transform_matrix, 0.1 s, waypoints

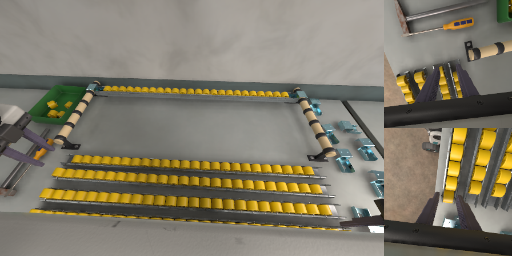R 162 -417 41, 0 0 -100, 100 0 0, 42. L 322 474 96, 4 4 -100, 100 -9 3, 40. Base. Head 3 54. Camera 143 3 524, 58 3 -81, 5 -100 0
right matrix: 0.000 1.000 0.000 0.162 1.000 0.000 0.002 -0.417 0.002 0.000 -1.000 0.041; gripper: 0.042
left matrix: 0.090 0.995 0.036 0.322 0.995 -0.092 0.044 0.474 0.047 0.032 -0.998 0.096; gripper: 0.040
base: 0.000 0.000 0.000
head: 0.050 0.949

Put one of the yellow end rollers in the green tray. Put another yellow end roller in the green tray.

right matrix: 0.000 1.000 0.000 0.162 1.000 0.000 0.009 -0.417 0.009 0.000 -1.000 0.040
left matrix: 0.021 1.000 0.002 0.291 1.000 -0.021 0.000 0.453 0.000 0.002 -1.000 0.074
head: 0.068 0.945
